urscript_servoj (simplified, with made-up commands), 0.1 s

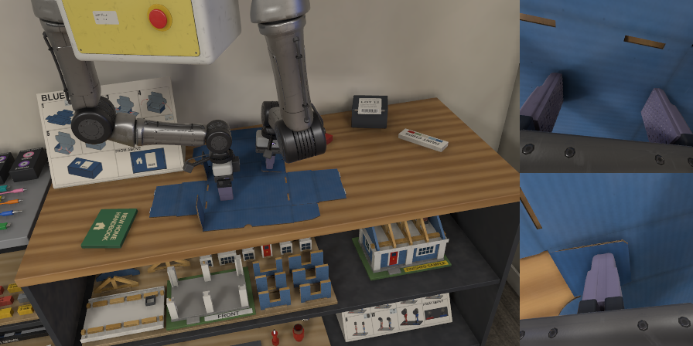R joints -3 8 -28 85 16 -77 6, 314 -101 24, -6 16 -99, -32 93 17, 0. L joints 0 11 -66 86 5 -77 -5, 187 -3 15, 0 0 -100, 94 34 0, 88. Torso joints 709. Base. Camera -807 -489 824, 77 29 -58, 29 -95 -9
right: servoj([-0.0563, 0.1418, -0.4950, 1.4769, 0.2745, -1.3408, 0.1108])
right: rq_move(255)
left: servoj([0.0022, 0.1849, -1.1484, 1.5044, 0.0801, -1.3366, -0.0839])
left: rq_move(17)
set_torso([0.709])
set_base([0.000, 0.000, 0.0000])

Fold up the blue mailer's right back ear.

right: servoj([-0.0670, 0.1850, -0.4854, 1.6078, 0.2542, -1.4469, 0.1379])
right: rq_move(254)
left: servoj([0.0037, 0.1803, -1.1523, 1.4840, 0.0797, -1.3213, -0.0891])
left: rq_move(16)
